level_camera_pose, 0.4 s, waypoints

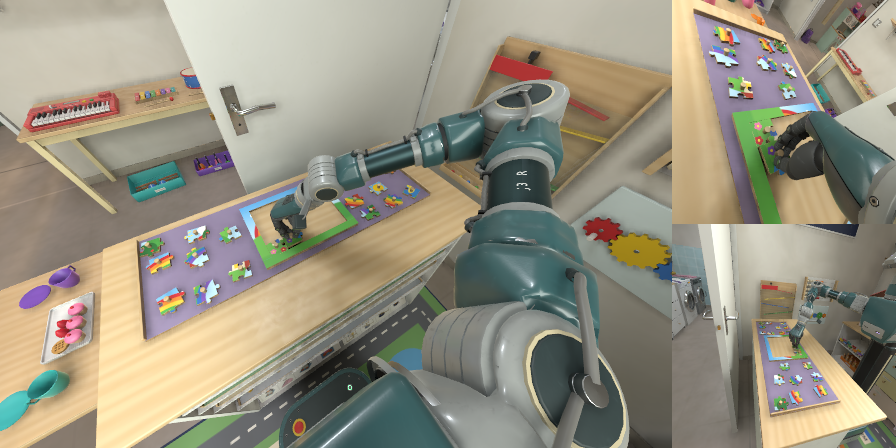R -122 494 358, 2 100 -3, -96 3 29, 3, tips 15 37 125, 24 57 126, 7 53 126, -10 41 61, -22 40 55. Base. Camera 541, 0 78 62, 100 0 0
R469623340502600497404503529003t500500500i500500500m500500500r500500500l500500500 B500500500

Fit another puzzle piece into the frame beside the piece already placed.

R470624340505600495406507533000t501507498i499496499m500498499l501500501
